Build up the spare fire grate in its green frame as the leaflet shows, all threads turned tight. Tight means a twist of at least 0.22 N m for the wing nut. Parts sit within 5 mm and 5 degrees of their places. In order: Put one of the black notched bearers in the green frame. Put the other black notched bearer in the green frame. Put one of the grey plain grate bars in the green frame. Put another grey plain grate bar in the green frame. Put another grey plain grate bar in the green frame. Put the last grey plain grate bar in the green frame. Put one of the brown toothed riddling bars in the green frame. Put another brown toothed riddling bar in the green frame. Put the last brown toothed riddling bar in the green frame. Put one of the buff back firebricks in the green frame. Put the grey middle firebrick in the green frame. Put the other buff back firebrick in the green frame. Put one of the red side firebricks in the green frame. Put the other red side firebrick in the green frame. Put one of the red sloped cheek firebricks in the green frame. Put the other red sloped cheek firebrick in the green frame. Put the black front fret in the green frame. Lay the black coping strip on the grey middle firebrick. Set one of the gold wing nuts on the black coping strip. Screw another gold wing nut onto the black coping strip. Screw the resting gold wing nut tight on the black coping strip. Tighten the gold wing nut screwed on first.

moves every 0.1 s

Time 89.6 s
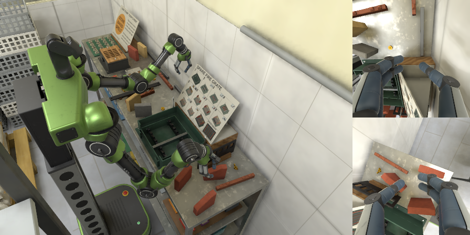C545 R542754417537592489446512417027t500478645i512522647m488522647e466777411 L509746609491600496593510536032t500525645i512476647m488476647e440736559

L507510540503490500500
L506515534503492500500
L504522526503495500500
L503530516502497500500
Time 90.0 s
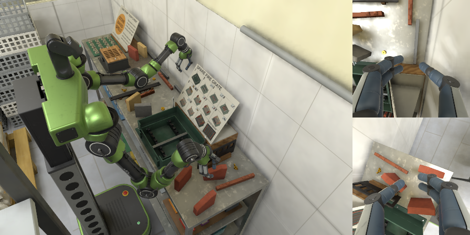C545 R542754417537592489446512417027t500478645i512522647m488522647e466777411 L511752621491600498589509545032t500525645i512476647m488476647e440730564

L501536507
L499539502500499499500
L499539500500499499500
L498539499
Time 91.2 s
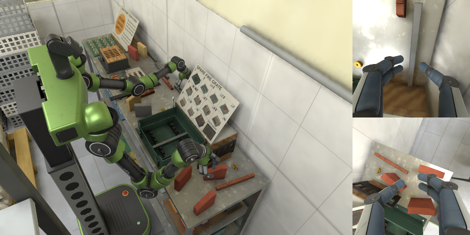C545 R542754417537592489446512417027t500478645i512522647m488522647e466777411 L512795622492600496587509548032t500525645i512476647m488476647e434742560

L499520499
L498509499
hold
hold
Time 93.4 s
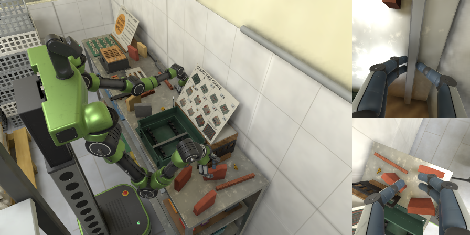C545 R542753417537592489446512417027t500478645i512522647m488522647e466777411 L511808622492600495587509549015t500518645i512486647m488486647e434742560

Lt500478490i500518492m500516492
Lt500481491i500516493
Li500517493m500516493
Lt500482492
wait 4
L499497499
hold
hold
L499492498
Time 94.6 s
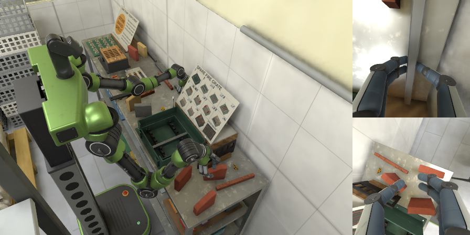C545 R542754418537592489446512417027t500478645i512522647m488522647e466777411 L511808622492600495587509549012t500516644i512487646m488487646e434742560

L498487499
L494476505501499500500
L489466512501497500500
L483457517500496500500
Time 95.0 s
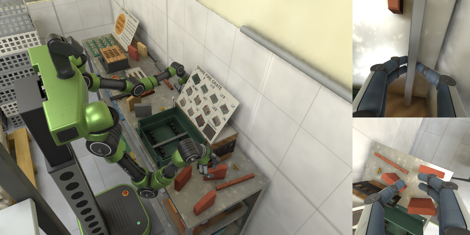C545 R542754418537592489446512417027t500478645i512522647m488522647e466777411 L511805623492600496587509549012t500516644i512487646m488487646e433743560

R498499499 L479455518500496500500
L478455518500497500500
L478457515500497500500
L479457511
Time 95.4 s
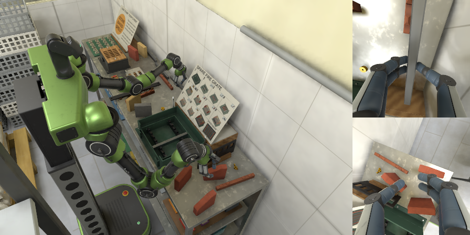C545 R542753418537592489446512417027t500478645i512522647m488522647e466777411 L504791629492600495584509553012t500516644i512487646m488487646e430744563

L479456507
L480456501
L481457496500502500500
L481457490500503500500
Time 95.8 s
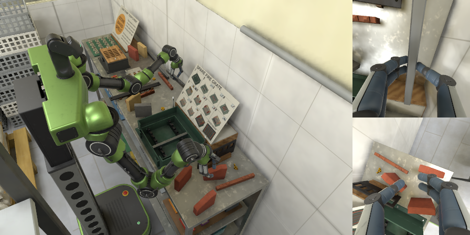C545 R542753418537592489446512417027t500478645i512522647m488522647e466777411 L497775631493600495584509554012t500516644i512487646m488487646e428744565

L482457483500505500500
L483456473500508500500
L485457463500510501500
L487459450500514501500
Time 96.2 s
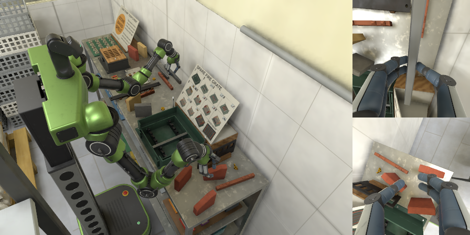C545 R542753418537592489446512417027t500478645i512522647m488522647e466777411 L491762624493600496588508547012t500516644i512487646m488487646e427747563

L490462439500516501500
L492468431499519500500
L495473426499520500500
L497479424500521498500
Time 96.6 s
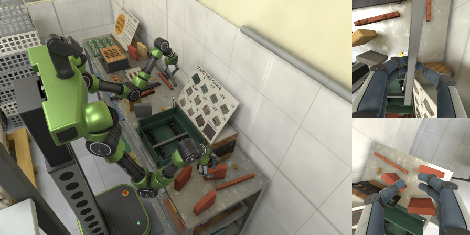C545 R542754418537592489446512417027t500478645i512522647m488522647e466777411 L488751602492600498596508528012t500516644i512487646m488487646e428752556

L499484423502521495500
L500489422503521492500
L500493422503522490500
L501496422502523490500
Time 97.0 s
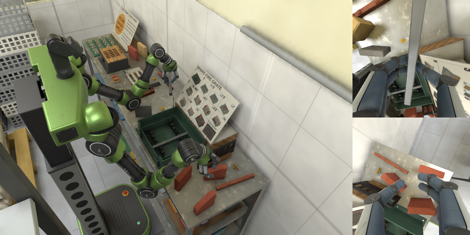C545 R542754418537592489446512417027t500478645i512522647m488522647e466777411 L489747577500600503600500504012t500516644i512487646m488487646e427760545

L503499422501523491500i500517492
L504502423500524493500
L506505423500524496500
L506508423500525498500
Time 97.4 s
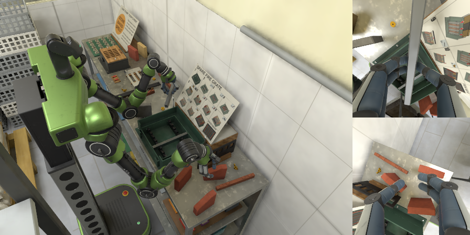C545 R542754417537592489446512417027t500478645i512522647m488522647e466777411 L491748551510599504597491476012t500516644i512487646m488487646e425767533

L507511423500526499500
L507514425500526501500
L507517426501526503500
L508521427502526505500
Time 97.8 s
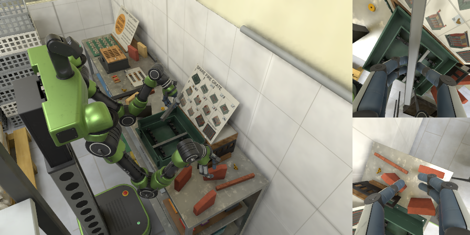C545 R542754417537592489446512417027t500478645i512522647m488522647e466777411 L494754525510599502585493448012t500516644i512487646m488487646e424770521

L508524428503526506500
L509529431503525508500
L508534434504525509500
L508542440504523509500
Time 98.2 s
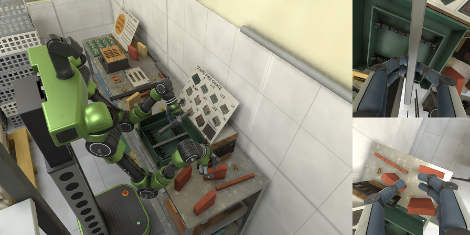C545 R542754417537592489446512417027t500478645i512522647m488522647e466777411 L497764501501600505566502425012t500516644i512487646m488487646e425770510

L506548448503520507500
L504550462502514504500
L501546476500509502500
L500535489
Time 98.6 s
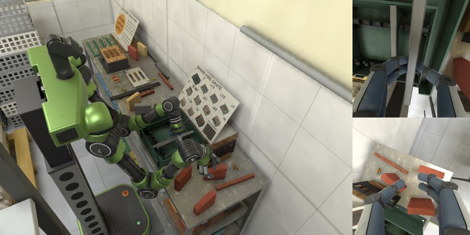C545 R542754417537592490446512417027t500478645i512522647m488522647e466777411 L499781486495600508550510414012t500516644i512487646m488487646e421772504

L499524496
L499511499
hold
L499498500500500499500
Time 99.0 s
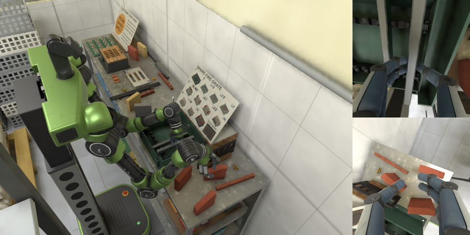C545 R542754417537592489446512417027t500478645i512522647m488522647e466777411 L499789485495600508549509413012t500516644i512487646m488487646e418774504

Lt500482493i500518492m500515494
hold
hold
hold
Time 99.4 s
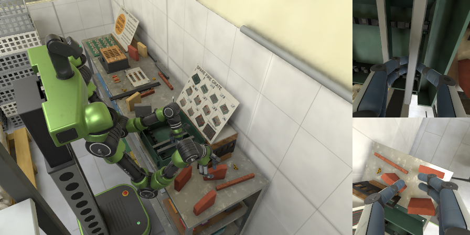C545 R542754417537592490446512417027t500478645i512522647m488522647e466777411 L500789485496600508549509413012t500517644i512488646m488487646e418774504

L498497501
L498497502
hold
hold
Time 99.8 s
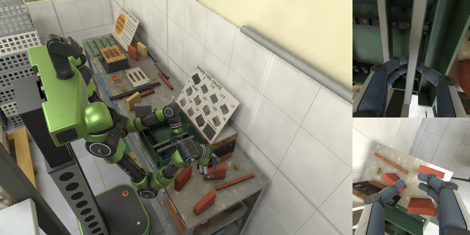C545 R542754417537592489446512417027t500478645i512522647m488522647e466777411 L499789485496600508549509413012t500517644i512488646m488487646e418774504

hold
L497501501499500500500
L496505502498499501500
L496509503497499502500
L498509502
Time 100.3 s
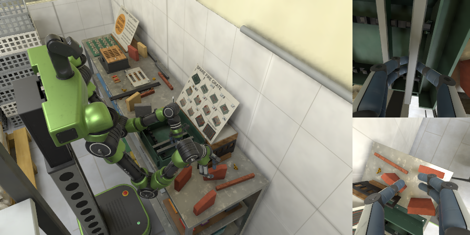C545 R542754417537592490446512417027t500478645i512522647m488522647e466777411 L499791486495600506549508413012t500517644i512488646m488487646e417775505

L500506502
L502503502
L501502501501500498500
L499503501501500497500
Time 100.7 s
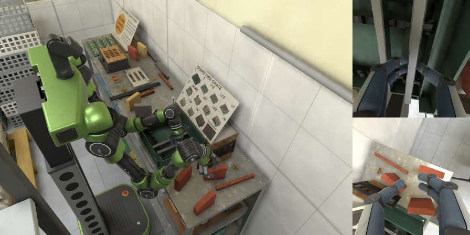C545 R542754417537592490446512417027t500478645i512522647m488522647e466777411 L499794486494600505549507413012t500517644i512488646m488487646e416775505

L498504500
L498505500501500498500
L499506500
L498508500
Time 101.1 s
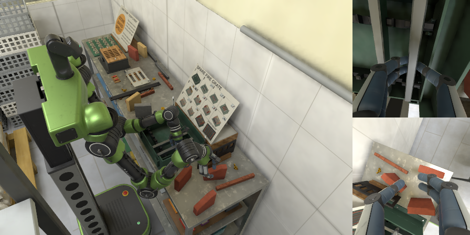C545 R542754417537592489446512417027t500478645i512522647m488522647e466777411 L499796486497600507550507413012t500517645i512488646m488487646e414776505

L499507501
L499505501
hold
hold
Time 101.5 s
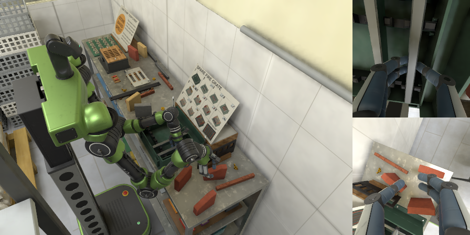C545 R542753417537592489446512417027t500478645i512522647m488522647e466777411 L499798486497600506550507413012t500517644i512487647m488487646e413777505

L499501500
hold
hold
R499492500 L499503500t500490496i500509496m500508497
R499482500501500499500 Lt500500499i500501500m500501500
